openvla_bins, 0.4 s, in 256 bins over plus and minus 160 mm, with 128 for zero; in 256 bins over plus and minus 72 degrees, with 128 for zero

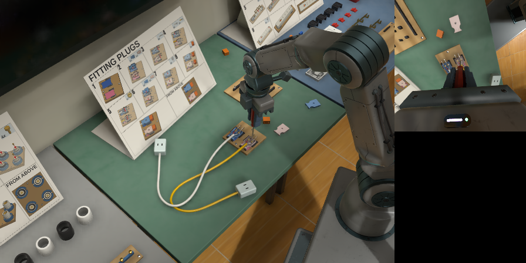R 169 -35 1413, 3 65 76, 46 67 -59, 20. Base. Camera 1932, -2 -65 -76

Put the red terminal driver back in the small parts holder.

132 76 153 128 127 127 34 128 128 128
